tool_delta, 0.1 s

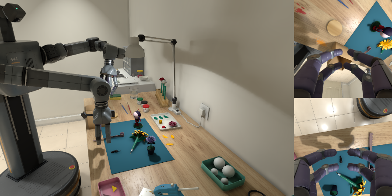R -205 525 784, -1 100 0, -20 0 98, 26, tips 22 -24 156, 22 21 156, -22 21 156, -22 -21 156. L -253 409 1139, -7 95 -30, 77 -14 -63, 12, tips 22 21 173, 22 -11 171, -22 -11 171, -22 11 171. Camera 599, 0 36 93, 100 -1 0

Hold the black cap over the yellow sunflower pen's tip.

R494499511500499498497t500502500i500499499m500499499r500501499 L484543529497499493493t500496500i500496501m500497501r500503501
